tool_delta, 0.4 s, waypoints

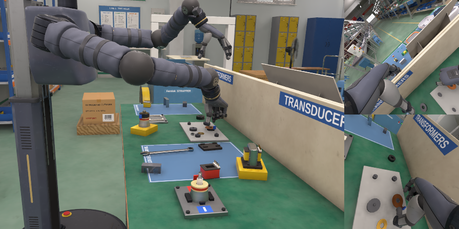R 160 330 1163, 0 100 0, 45 0 90, 29, tips 17 17 107, 16 77 108, 6 43 74, -10 40 66, -21 39 59. L 175 74 1304, 0 100 0, -100 0 2, 96, tips 15 12 123, 21 -106 124, 4 -106 125, -13 -107 122, -28 -104 102. Base. Camera 358, 1 24 97, 100 -2 0

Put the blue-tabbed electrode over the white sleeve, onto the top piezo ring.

R501499516500500500499t499499500i500500500m500500500r500500500l500500500 L500500500 B500500500
